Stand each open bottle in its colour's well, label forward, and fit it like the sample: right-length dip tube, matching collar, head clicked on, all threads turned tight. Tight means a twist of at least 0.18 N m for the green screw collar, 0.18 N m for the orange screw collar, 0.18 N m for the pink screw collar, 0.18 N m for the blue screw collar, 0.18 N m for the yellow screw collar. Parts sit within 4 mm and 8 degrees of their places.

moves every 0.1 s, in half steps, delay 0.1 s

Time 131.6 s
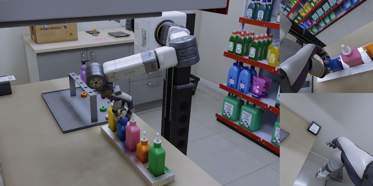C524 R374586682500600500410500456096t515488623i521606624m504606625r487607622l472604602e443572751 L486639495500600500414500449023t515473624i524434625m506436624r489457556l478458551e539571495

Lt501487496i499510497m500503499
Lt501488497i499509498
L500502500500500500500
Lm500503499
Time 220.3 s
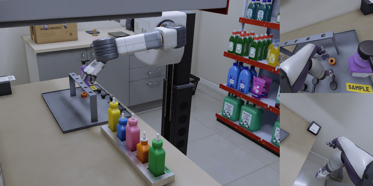C524 R374585682500600500410500456096t515488623i521606624m504606625r487607622l472604602e444571751 L430649608480597515559500581043t515482624i524424625m506425625r490460566l479461560e466584542

L478520487
hold
hold
hold
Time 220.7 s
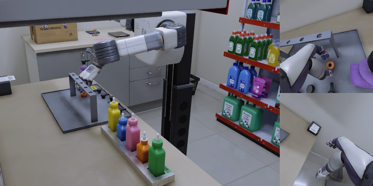C524 R374586682500600500410500456096t515488623i521606624m504606625r487607622l472604602e444571751 L427653605480597515559500581043t515482624i524424625m506425625r490460566l479461560e466585541

hold
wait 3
L503516500
L501532502
L500540500e499518508
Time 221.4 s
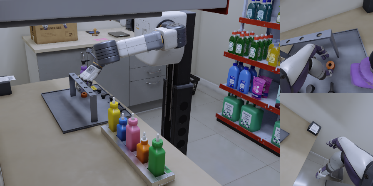C524 R374585682500600500410500456096t515488623i521606624m504606625r487607622l472604602e444571751 L427656605480597515559500581043t515482624i524424625m506425625r490460566l479461560e466587541

L497534500
L500522500501500502500
hold
hold
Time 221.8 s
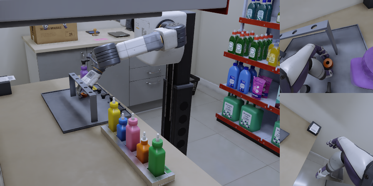C524 R374585682500600500410500456096t515488623i521606624m504606625r487607622l472604602e444571751 L427660605479596516559500581043t515482624i524424625m506425625r490460566l479461560e467589542

hold
Lt500495500i500506500m500505500
Lt500488500i500512500m500512500
Li500512500m500511500
Lt500498500i500501500m500501500
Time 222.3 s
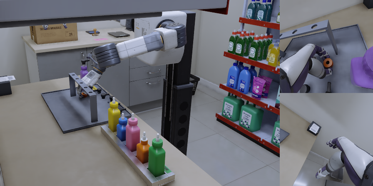C524 R374585682500600500410500456096t515488623i521606624m504606625r487607622l472604602e444571751 L427660605479596516559500581026t515475625i524434626m506434626r490460566l479461560e467589542

Lt501492498i499503499m500501499r500500498l500500499
Lt501484495i498507497m499505497r500500497l500500497
Lt502481494i498510497m499509496r500500497
Lr500500497l501500497
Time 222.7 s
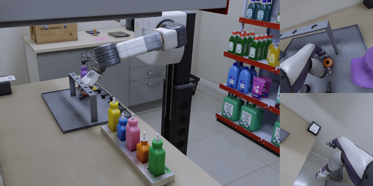C524 R374586682500600500410500456096t515488623i521606624m504606625r487607622l472604602e444571751 L427660605479596516559500581024t515472623i523432625m506433624r490460563l479461557e467589542

Lt502482495i499512497m500510497r500500497
Lt501482495r500500497l501499498
Lm500509497r500500497l500499498
L501496502l500500498
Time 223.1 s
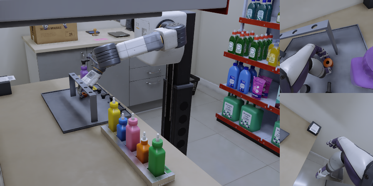C524 R374585682500600500410500456096t515488623i521606624m504606625r487607622l472604602e444571751 L427660605479596516559500581024t515473624i524433625m506434625r490460559l479460554e467589542

L505480503t502481494r500499497l500500498
L512460508
L526452515
L537450521r500499499l500499499e492480509
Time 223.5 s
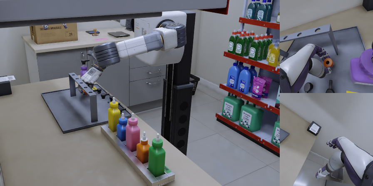C524 R374585682500600500410500456096t515488623i521606624m504606625r487607622l472604602e444571751 L430654607479596516559500581024t515472624i524433625m506434625r490459557l479460552e466587541

L531434518500498500500e491466511
L519412507500496500500e494454505
L509396486500494500500r500498499l500499499e504446486
L507396465500492500500e514438467
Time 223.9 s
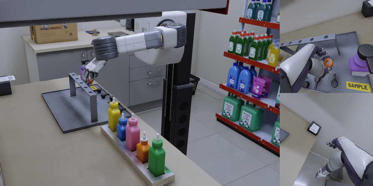C524 R374586682500600500410500456096t515488623i521606624m504606625r487607622l472604602e444571751 L435634607478596515556500583024t515472624i524433625m506434625r490458556l478458551e465578541

Re500500500 L506410437500492500500e532418448
L506426415499492498500e549402434
L507450398499492498500e566418421
L508468390500492500500e580448415
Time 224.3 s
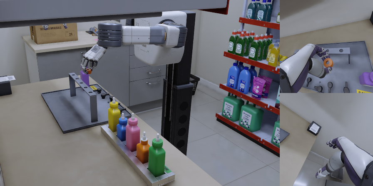C524 R374585682500600500410500456096t515488623i521606624m504606625r487607622l472604602e444571751 L436621590477596513551500586024t515472624i524433625m506434625r490457556l478458551e475561528

L511486385500492500500e589482410
L514492382500492500500e595498415
L518494384500492500500e604502418
L522496385500492500500e610504426
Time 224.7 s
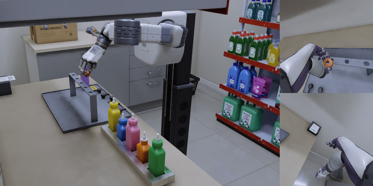C524 R374585682500600500410500456096t515488623i521606624m504606625r487607622l472604602e444571751 L439619565477596513546500589024t515472624i524433625m506434625r490457556l478458551e494559510

L529498387499494498500e617508433
L530496389500494500500
L536496389500492500500
L542494390498492501500
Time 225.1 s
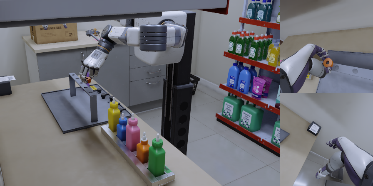C524 R374585682500600500410500456096t515488623i521606624m504606625r487607622l472604602e444571751 L445618545476596512543499590024t515472624i524433625m506434625r490457556l478458551e519562499

L546494391497492500500
L549494394500494500500
L551496394500494500500
L555496396500492500500
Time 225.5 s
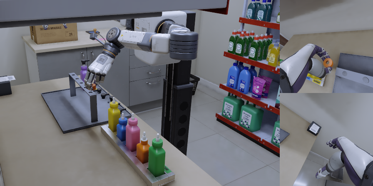C524 R374585682500600500410500456096t515488623i521606624m504606625r487607622l472604602e444571751 L456617520476596510538500593024t515472624i524433625m506434625r490457556l478458551e546567495

L557496398498492501500
L559496401498492501500
L564496402500494500500
L566494405500494500500
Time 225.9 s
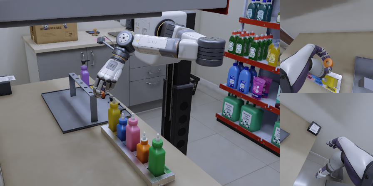C524 R374585682500600500410500456096t515488623i521606624m504606625r487607622l472604602e444571751 L469616500475596509533499594024t515472624i524433625m506434625r490457556l478458551e568572499

L572496409500494500500
L576496413499492498500e581528541
L581496414499492498500e574534542
L584496417500492500500e566532543
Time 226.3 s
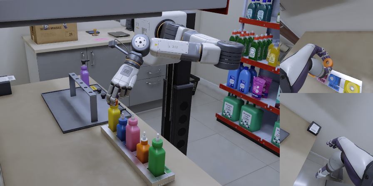C524 R374585682500600500410500456096t515488623i521606624m504606625r487607622l472604602e444571751 L485615482475596508529500596024t515472624i524433625m506434625r490457556l478458551e585578507

L586500420500494500500
L585508424500492500500
L582522426498492501500
L573540434500492500500e537514534
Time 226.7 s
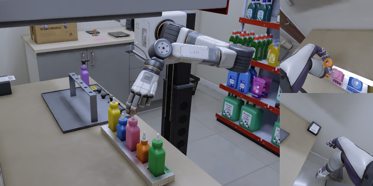C524 R374585682500600500410500456096t515488623i521606624m504606625r487607622l472604602e444571751 L502618466474596507524500597024t515472624i524433625m506434625r490457556l478458551e597582516

L552552453499492498500e527514525
L527552474
L509534492500498500500
hold
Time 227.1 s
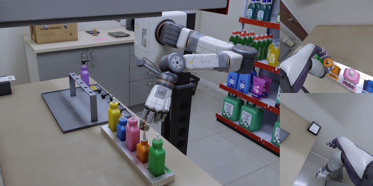C524 R374585682500600500410500456096t515488623i521606624m504606625r487607622l472604602e444571751 L507627461474596506521499598024t515472624i524433625m506434625r490457556l478458551e600584519

hold
hold
L497514500
L496528498499500498500
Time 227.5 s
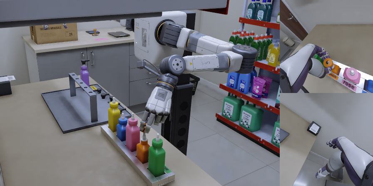C524 R374585682500600500410500456096t515488623i521606624m504606625r487607622l472604602e444571751 L507629461474596506521499598024t515472624i524433625m506434625r490457556l478458551e600584519

L496538498
L497538500
L500536500
L501530502
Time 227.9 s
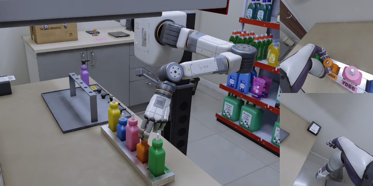C524 R374586682500600500410500456096t515488623i521606624m504606625r487607622l472604602e444571751 L507635461475597506521500598024t515472624i524433625m506434625r490457556l478458551e600583518

L501520502
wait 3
Lt501490498i499506499m500504499
Lt500501500i500501500m500501500
Lt500502500i500498500m500498500
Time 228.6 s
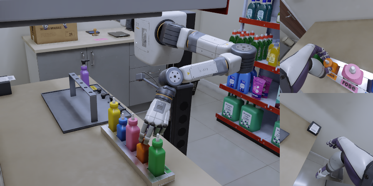C524 R374585682500600500410500456096t515488623i521606624m504606625r487607622l472604602e444571751 L507638461475597505521500598025t515473624i524433626m506434625r490457556l478458551e600583518

Lt500504500i500496500m500496500
Lt500505500i500494500m500493500r500501502l500501501
Lt500505500r500503503l501503503
Lr500502506l500501504
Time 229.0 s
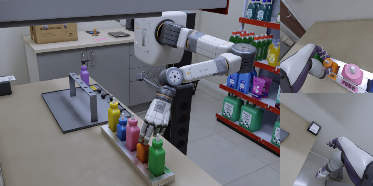C524 R374585682500600500410500456096t515488623i521606624m504606625r487607622l472604602e444571751 L507638461475597505521500598037t515479624i524427626m506427625r490459558l478460552e600583518

Lr500501504l500501503
L499498498l501501505
L499496498r500500502l501501504
L500496500499492496500l501500504
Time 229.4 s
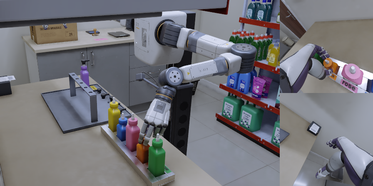C524 R374585682500600500410500456096t515488623i521606624m504606625r487607622l472604602e444571751 L507638461475597505521500598039t515480624i524426626m506426625r490460562l479461557e599583518

L498498501498478486500r500500502l500500502
L494498502499464477500r500500502
L490500501498452470500r500500502
L492504499499454472500r500500502
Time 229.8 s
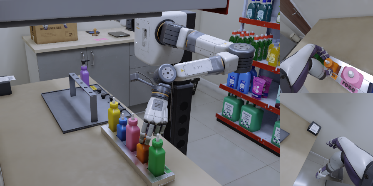C524 R374585682500600500410500456096t515488623i521606624m504606625r487607622l472604602e444571751 L507637461485599501503499600039t515480624i524426626m506426625r491460564l479461560e591580511

L493506498500462476500
L499506498501476483500
L500502500501488492500
hold
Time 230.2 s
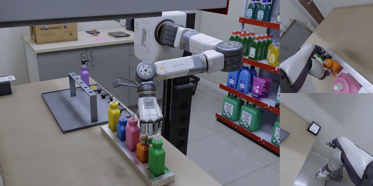C524 R374586682500600500410500456096t515488623i521606624m504606625r487607622l472604602e444571751 L506638461500600499479501598039t515480624i524426626m506426625r491460566l479461560e582577505

hold
hold
Lt500496500i499506499m500504500
L501502502i499506499
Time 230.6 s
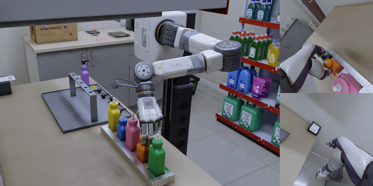C524 R374585682500600500410500456096t515488623i521606624m504606625r487607622l472604602e444571751 L506638461500600499479501598037t515479624i524428625m506427625r491460566l479461560e582577505

Lt500496500i500505500m500504500
Lt500497500i500503500m500504500
Lt500497500i500503500m500504500
Lt500497500i500499500m500504500
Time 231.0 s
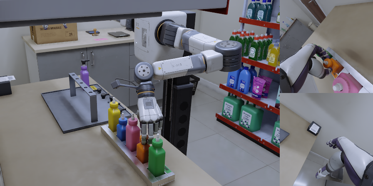C524 R374585682500600500410500456096t515488623i521606624m504606625r487607622l472604602e444571751 L507638461500600499479501598028t515475624i524432625m506433625r491460566l479461560e582577505

Li500501500m500501500
Lt501491498i499504499m500503498r500500498l500499498
L500500500t501490498i499505499m500504498r500500497l501500497
Lt501492498l501499497
L500500500500516500500t501491498i500505499m500505499r499500497l501499497
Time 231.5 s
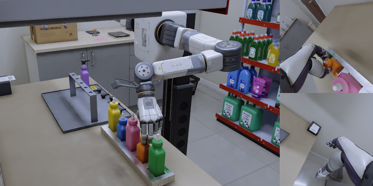C524 R374585682500600500410500456096t515488623i521606624m504606625r487607622l472604602e444571751 L507638461500600499479501598026t515474624i523433625m506433625r491460563l479461557e582577505

L500500500500542500500t501489497i499506499m500506498r499500497
L502500499502570499500r500500497l500500498e554518535
L503500500502592499500t499486496i499508498m500508497r500499497l500500498
L501500502501602502500t499484496i499509498l500500498
